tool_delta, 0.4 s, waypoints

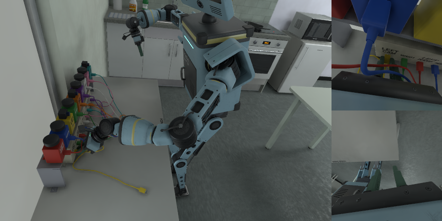R -95 591 1369, 37 90 -22, -11 28 96, 34. L -295 750 605, -68 73 -8, -12 0 99, 15. Base. Camera 798, 8 62 78, 99 -13 0

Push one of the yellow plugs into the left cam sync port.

R500500500 L501500501500500500521 B500500500
